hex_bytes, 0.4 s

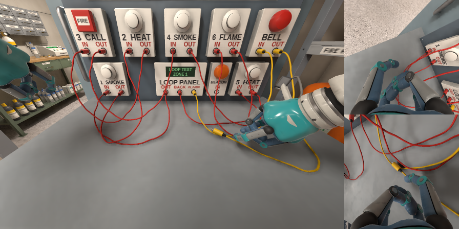R 178 194 223, -37 78 51, 47 63 -62, 0, tips 0 24 80, 17 0 123, 0 -5 96, -16 0 123. L -326 98 270, -23 78 59, -29 -63 72, 0, tips 0 -24 80, 17 0 124, 0 5 96, -17 0 124. Base. Head 0 32. Camera 245, 0 53 85, 100 0 0

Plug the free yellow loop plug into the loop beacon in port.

8338088337FD7266E6FFF800800800800800800800800800800800800800800800800800800FFF8008027F1800800800800800800800800800800800800800800
